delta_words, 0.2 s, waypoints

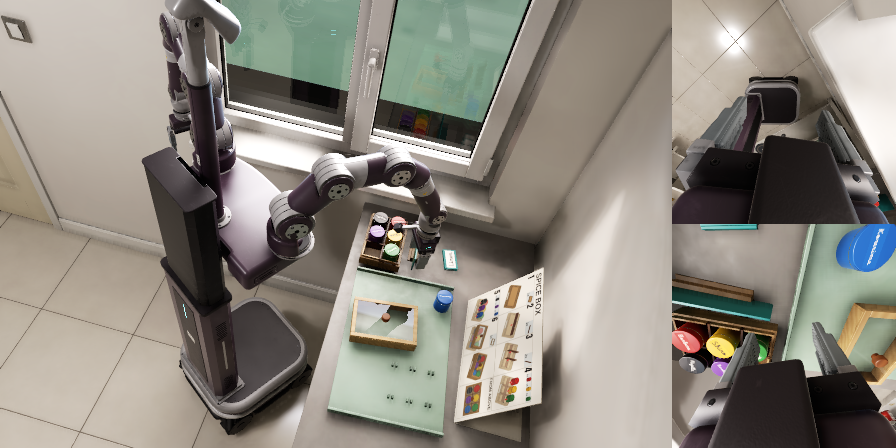R 393 1418 1042, -1 100 1, 15 1 -99, 71. L -386 1348 1419, 0 100 0, 87 0 49, 94. Base. Camera 1544, 7 77 63, 100 -9 0

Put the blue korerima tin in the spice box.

R right 41 down 1 near 51 tipnear 1 cw 8 L left 1 tipaway 0 B500500500
